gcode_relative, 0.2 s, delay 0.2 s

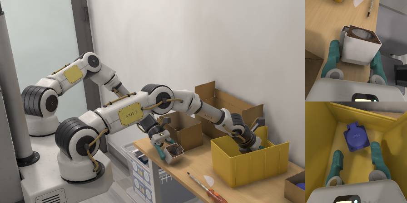R 715 -191 66, 60 5 -80, 29 -95 15, 58. L 498 64 33, 8 -85 -52, -100 -9 -1, 65. Camera -306 -1355 939, 43 82 -39, 86 -49 -8

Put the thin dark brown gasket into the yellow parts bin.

T1 G91 G1 X-19.7 Y1.0 Z40.5 A0.5 B-0.9 C-0.1 S58.1
T2 G91 G1 X0.0 Y0.0 Z0.0 A0.0 B0.0 C0.0 S55.4
